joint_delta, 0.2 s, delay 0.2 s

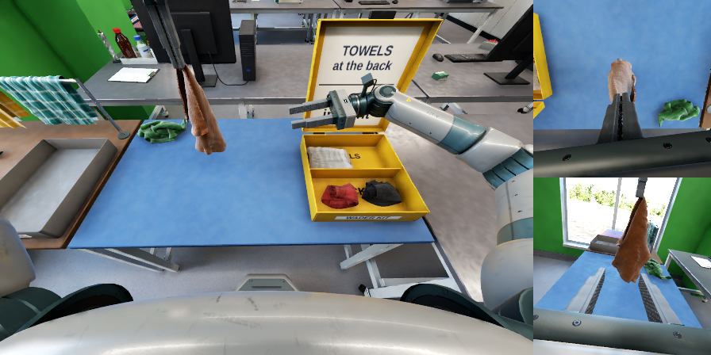R joints 68 51 -72 98 -31 48 -79, 610 -88 303, -2 98 -20, 100 2 3, 60. L joints 119 35 -95 86 -68 103 -119, 628 224 455, 2 1 -100, -16 99 0, 3. Torso joints 736. Base. Head 0 54. Camera 128 -1 651, 58 0 -81, 0 -100 0

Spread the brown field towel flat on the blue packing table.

R443493536497550483458500 L526492485491527506507498 B500500500
